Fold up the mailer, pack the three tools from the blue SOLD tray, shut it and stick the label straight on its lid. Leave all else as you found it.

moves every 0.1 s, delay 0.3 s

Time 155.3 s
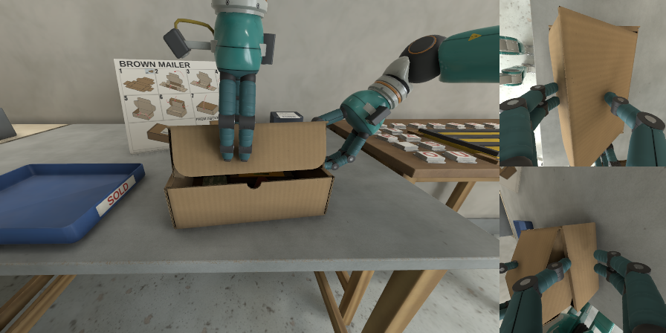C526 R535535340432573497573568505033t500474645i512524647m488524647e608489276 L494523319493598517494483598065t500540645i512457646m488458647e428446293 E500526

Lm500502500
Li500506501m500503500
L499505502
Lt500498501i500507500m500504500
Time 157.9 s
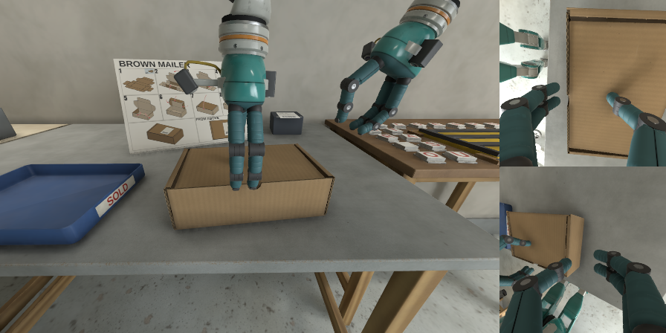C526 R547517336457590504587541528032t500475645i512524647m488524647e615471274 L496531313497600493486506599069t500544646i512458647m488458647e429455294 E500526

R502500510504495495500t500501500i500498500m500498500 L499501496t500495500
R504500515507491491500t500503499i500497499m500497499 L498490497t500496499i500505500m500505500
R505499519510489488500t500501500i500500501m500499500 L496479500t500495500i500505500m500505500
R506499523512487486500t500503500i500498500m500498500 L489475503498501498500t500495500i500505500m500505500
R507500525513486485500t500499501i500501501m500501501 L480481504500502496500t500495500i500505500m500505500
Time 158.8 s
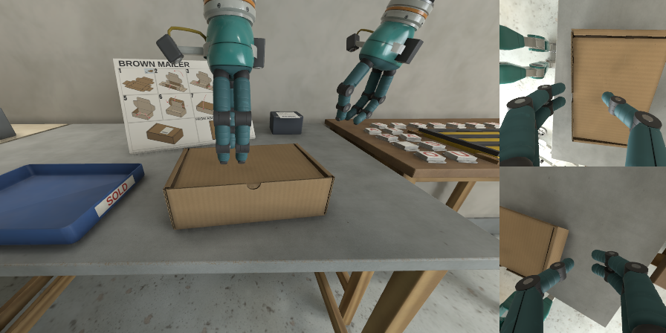C526 R551516349478596516583509555026t500478645i512521647m488521647e606467281 L489521314500599490489510599051t500536646i512468647m488468647e419450291 E500526

R507502525513485485500 L470491505502502494500t500494500i500506500m500505500
R507501526513485485500 L470491506502502494500t500494500i500506500m500505500
R507501526514485485500 L470492506502503495500t500494500i500506500m500505500
R507502525514485485500 L470492506502503495500t500494500i500506500m500505500e473497482
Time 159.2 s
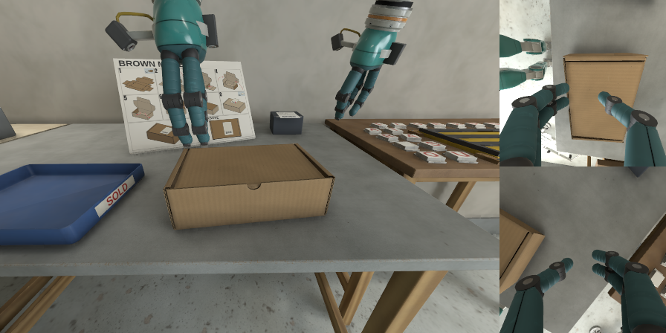C526 R554516360495594533567479571028t500477646i512522647m488522646e603466283 L477516316508599493494508600039t500530646i512474647m488473647e404449285 E500526

R507502525514485485500 L470491506502503494500t500494500i500506500m500505500e475495481
R507501525513485485500 L470491506501503494500t500494500i500506500m500505500e476498481
R507501522512487486500 L472492505501503495500t500494500i500506500m500505500
R506502519511489488500 L475493505502502496500t500494500i500506500m500505500
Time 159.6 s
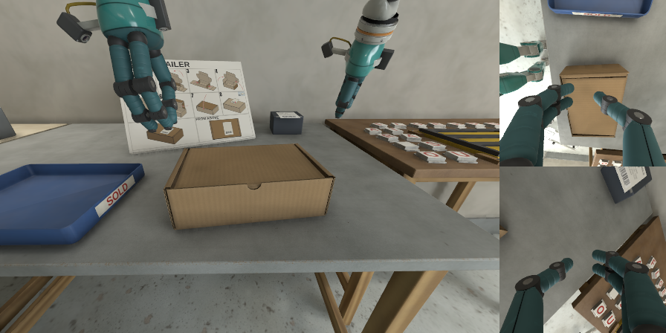C526 R558516372506586551543451576028t500477646i512522647m488522646e601466284 L464512318516599496498504600026t500523646i512481647m488479647e392448277 E500526

R505502514508491491500 L481494504502501497500t500494500i500506500m500505500
R503502510505494494500 L487496502501501498500t500494500i500506500m500505500
R502501505503497497500 L492498501500501499500t500494500i500506500m500505500
L497500501t500494500i500506500m500505500
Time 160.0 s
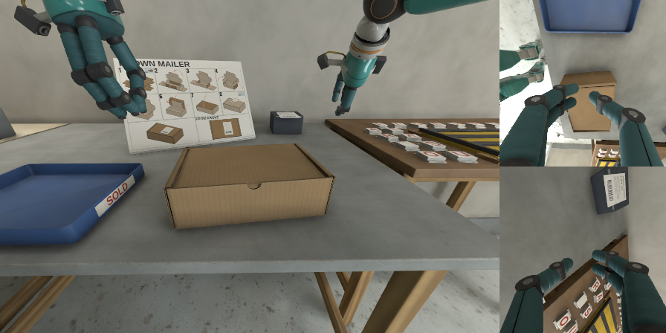C526 R561516381511574567517432572028t500477646i512522647m488522646e600467285 L453508321523597498502502600012t500516646i512488647m488485647e384447270 E500526

Lt500494500m500505500
R500501500 Lm500505500
Lt500498499i500502499m500501499
Lt500491495i500507496m500507497
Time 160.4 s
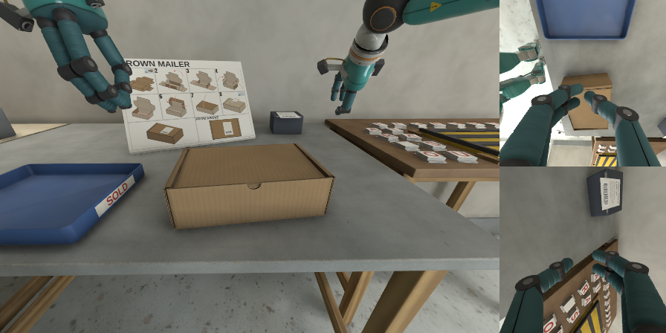C526 R561516383511571570512429570028t500477646i512522647m488522646e600467285 L450507321525597498503501600000t500509646i512494647m488490647e383448269 E500526

Lt500484491i500513493m500512494
Lt500478487i500517490m500517492 B506496508
Lt500486493i500512495m500510496 B519489525
Lt500493497i500506497m500504498 B532482542
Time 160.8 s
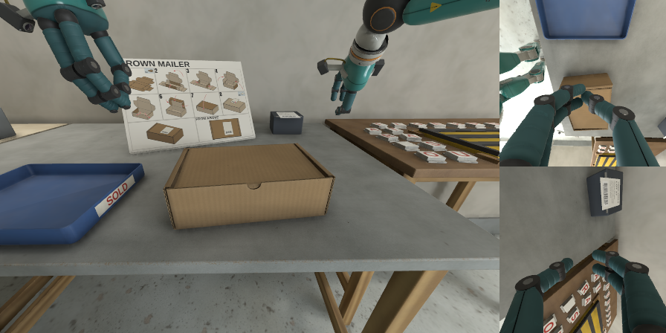C526 R561516383511571570512429570028t500477646i512522647m488522646e600467285 L450507321525597498503501600000t500504644i512497646m488495645e383448269 E500526

Lt500501500i500501500m500499501 B540478551
Lt500502500i500500499m500498501 B539478549
Li500501500 B529483538
Li500501500 B514491519
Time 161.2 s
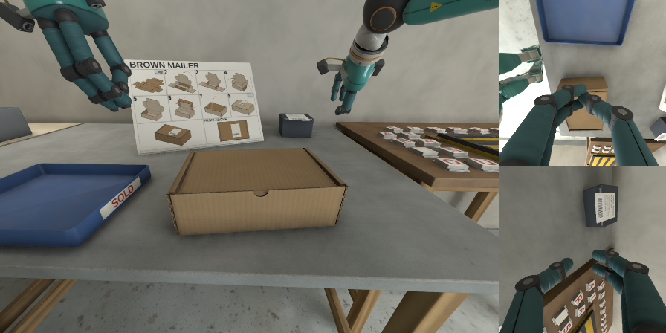C526 R561516383511571570512429570028t500477646i512522647m488522646e600467289 L450507321525597498503501600000t500502644i512497646m488496645e383448270 E500526

hold
hold
hold
hold
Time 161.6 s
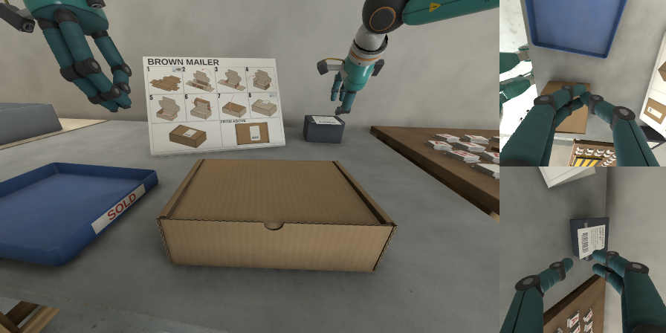C527 R561516383511571569512430570028t500477646i512522647m488522646e600467284 L450508321525597498503502600000t500505644i512497646m488495646e383447268 E500526

hold
Lm500501500
hold
hold
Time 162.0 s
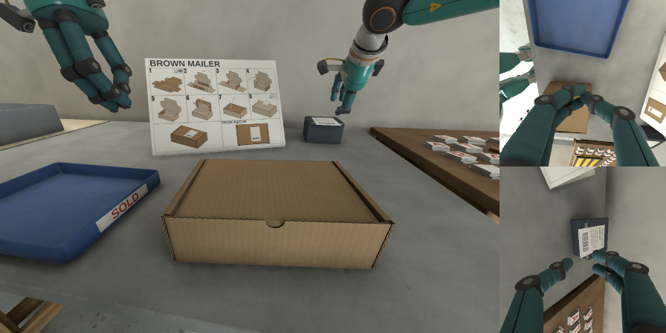C526 R561516383511571570512429570028t500477646i512522647m488522646e600467285 L450508321525597498503501600000t500505644i512497646m488495646e383448269 E500526

hold
R501513510
R502527520 Lt500499500
R503537527
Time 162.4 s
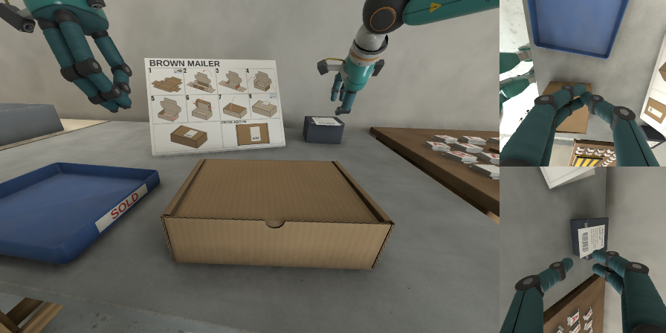C526 R561516383511571570512429570028t500477646i512522647m488522646e600467285 L450507321525597498503501600000t500505644i512497646m488496646e383448269 E500526

R504536530
R504526527
R503514524
R503504522
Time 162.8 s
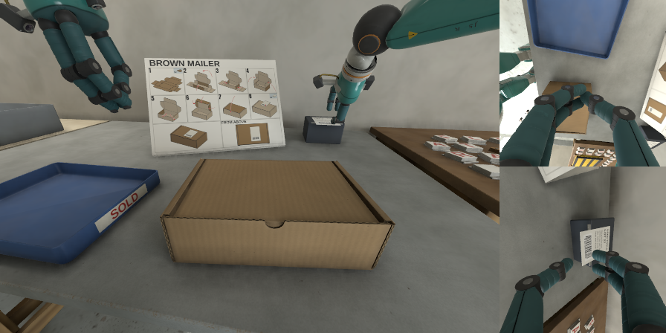C526 R563527392511571569512430570028t500477646i512522647m488522646e591475289 L450508321525597498503501600000t500505644i512497646m488496646e383448269 E500526

R503502519
R502500511
R500500504
hold
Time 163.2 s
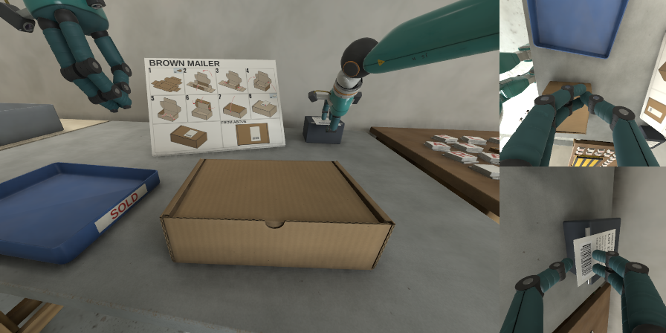C526 R564533402511571570512430570028t500477646i512522647m488522646e579478292 L450507321525597498503501600000t500505644i512497646m488496646e383448269 E500526

hold
hold
hold
R501500499
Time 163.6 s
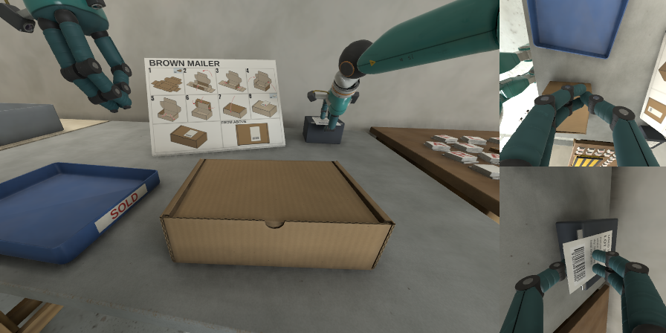C526 R564533404511571570512429570028t500477646i512522647m488522646e577479293 L450507321525597498503501600000t500505644i512497646m488496646e383448269 E500526

R501499499
hold
hold
hold
R499499499t500505500i500495500m500495500
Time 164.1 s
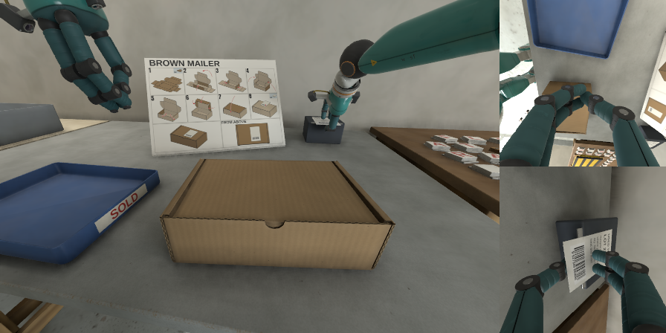C526 R565533404511571570512429570028t500477646i512522647m488522646e578478293 L450508321525597498503501600000t500505644i512497646m488496646e383448269 E500526

R499498498
R500498497t500506500i500495500
R500498497t500505500i500495500m500495500
R500498498t500505500i500495500m500495500
R500498498t500505500i500495500m500495500
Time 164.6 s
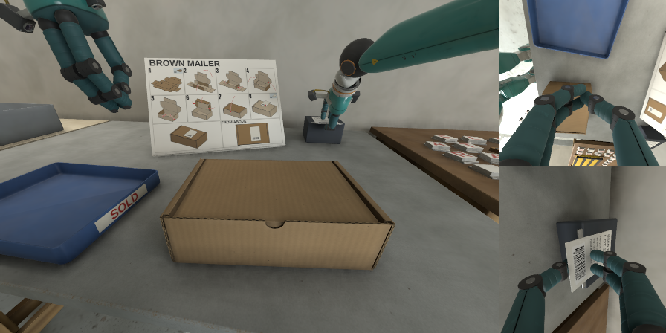C526 R564532403511571570512429570019t500482646i512518647m488518646e579478292 L450508321525597498503501600000t500505644i512497646m488496646e383448269 E500526

R499498498t500505500i500495500m500495500
R500498498t500505500i500495500m500495500 Li500501499
R500498498t500505500i500494500m500495500
R500498497t500505500i500494500m500495500
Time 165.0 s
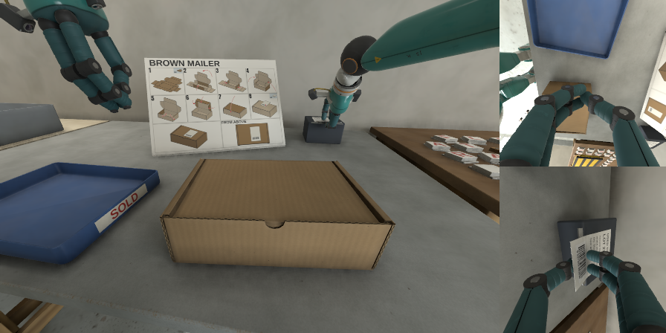C526 R564531402511571570512429570008t500488646i512512647m488512647e581477292 L450507321525597498503501600000t500505644i512497646m488496646e383448269 E500526

R500498498t500504500i500495500m500495500
Rt500503498i500498498m500499499
Rt500505497i500495497m500497498
Rt500508495i500493496m500494497
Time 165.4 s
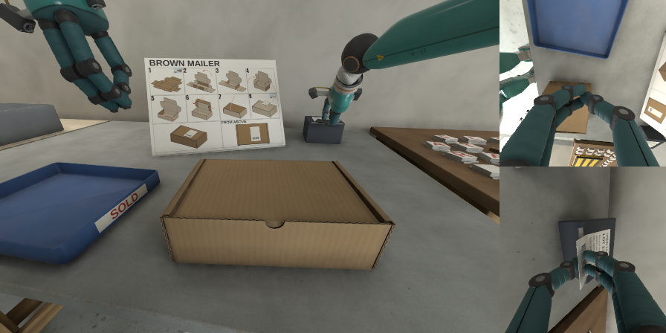C526 R564530401511571570512429570000t500492646i512508648m488508647e583477292 L450508321525597498503501600000t500505644i512497646m488496646e383448269 E500526

Rt500508496
Rm500493497
Ri500493497
R499495495 L501500502
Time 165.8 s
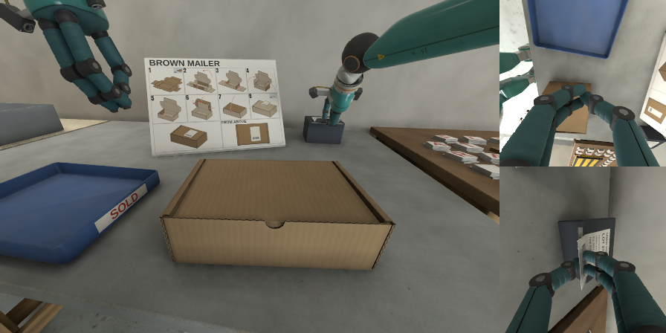C526 R564530401511571570512429570000t500493645i512508647m488508646e583477292 L450508321525597498503501600000t500505644i512497646m488496646e383448269 E500526

R498489492 L503501504
R498483491 L505502506t500499500
R500480493 L505503507
R500475493 L506503509500499500500
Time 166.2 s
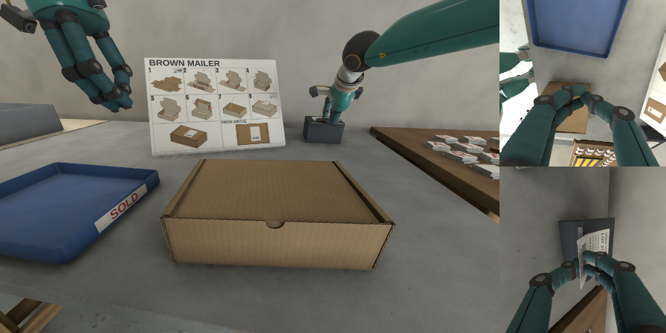C526 R564528400511571570512429570000t500494645i512507646m488507646e585475291 L451508322525597498503501600000t500505644i512497646m488496646e384448270 E500526

R498469491 L506503510
R492460485 L508503511
R485459476500500499500 L508504512501499500500t500499499
R474472467500499499500 L508504512
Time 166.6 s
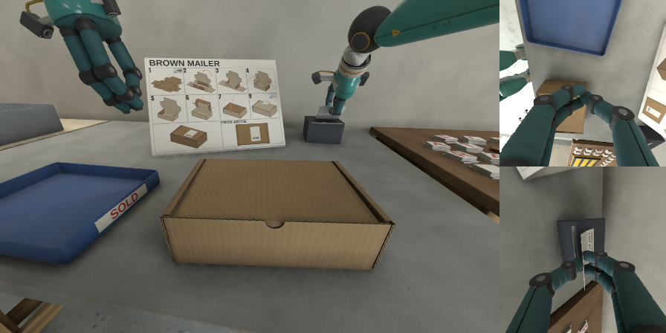C526 R563517396511571570512429570000t500494645i512507646m488507646e590469290 L453509326525597498502502600000t500504645i512496646m488496646e387449273 E500526

R465489460499498499500 L508504512
R461498457499498499500 L508504513500499499500
R459499456500498500500 L509504513
R459500456500497500500 L508504513
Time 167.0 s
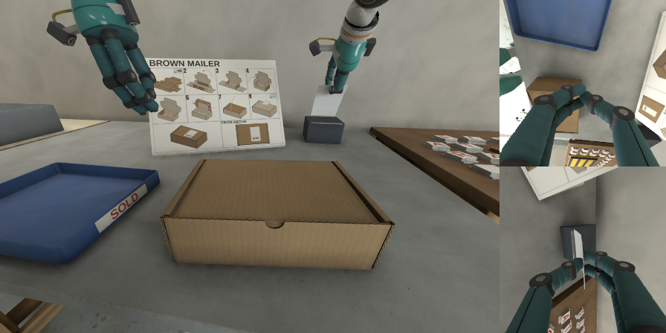C526 R553506383511571570510429570000t500494645i512507646m488507646e596462287 L457511331525597499502501600000t500504644i512497646m488496646e391450277 E500526

R459500457500497499500 L508504512
R459501457500498499500 L508504512501499500500
R459501457500498499500 L508504511
R460500456499497500500 L507503510
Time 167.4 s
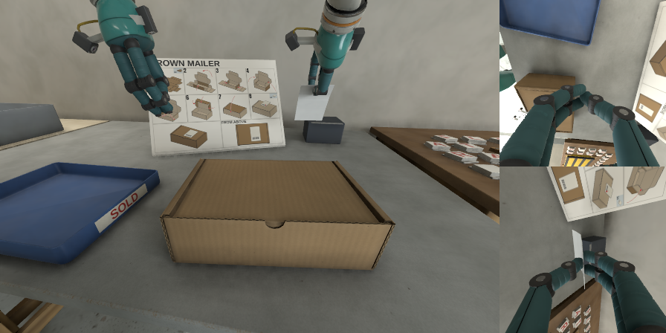C526 R535505364509570571507429570000t500494645i512507646m488507646e595461288 L460512336526597499501501600000t500505644i512497646m488496646e396452281 E500526

R460499456499497500500 L506503509
R459500457500498499500 L505502508
R460501458500498499500 L503502506500499500500
R467500465 L503501505
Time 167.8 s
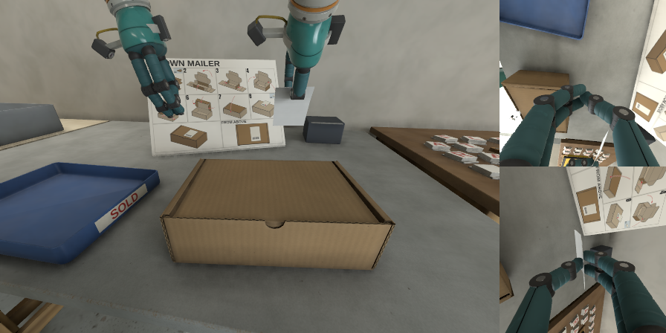C526 R518505345506570571503429570000t500494645i512507646m488507646e587461291 L463514341526597500500500600000t500505644i512497646m488496646e400454284 E500526

R476500474499499500500 L502501504
R487500486499499500500
hold
hold
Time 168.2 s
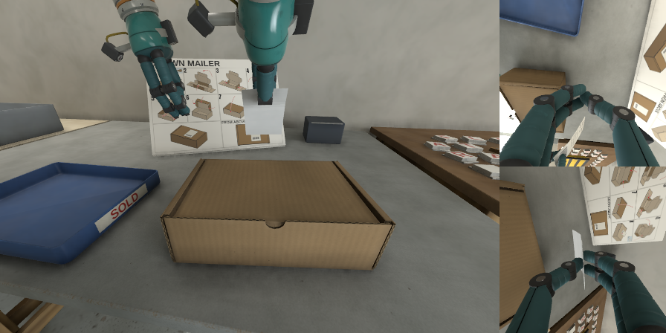C526 R504506330506570571501429570000t500494645i512507646m488507646e574461295 L465514343526597500499500600000t500505644i512497646m488496646e403454285 E500526

hold
R500500500
B499500500
B490499498
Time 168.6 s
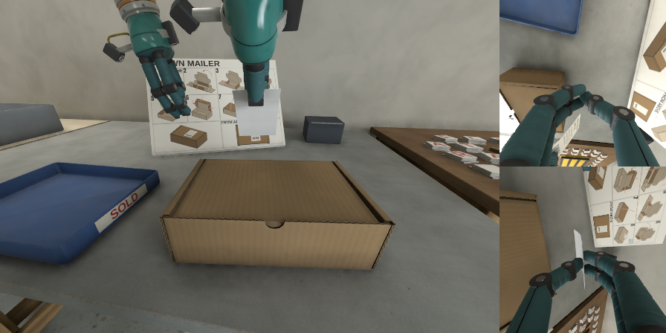C526 R502505329505571571501429571000t500494645i512507646m488507646e573461295 L465514343526597500499500600000t500505644i512497646m488496646e403454285 E500526

B476497494
L501498497501500500500 B461495490
B453494488
B454495488
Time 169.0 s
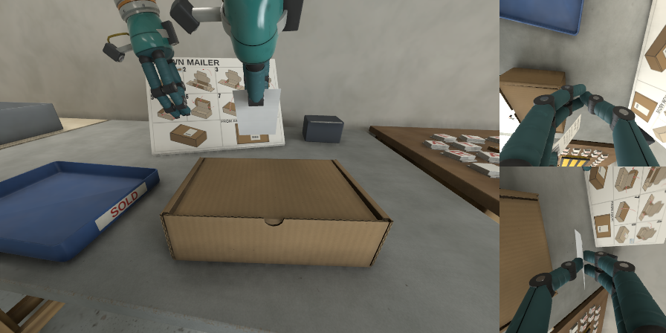C527 R502506329505571570501430571000t500494645i512507646m488507646e573461294 L465515343526597499499501600000t500505644i512497646m488496646e403454284 E500526

B464496491
B480498495
hold
hold
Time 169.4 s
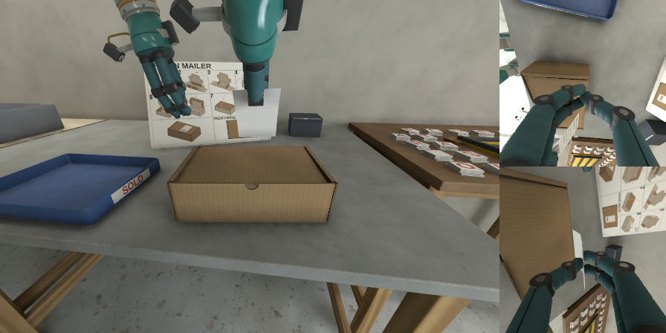C526 R502505329505570571501429570000t500494645i512507646m488507646e573461296 L465514343526597501499499600000t500505644i512497646m488496646e402455286 E500526

hold
hold
hold
Rt500506498m500493497
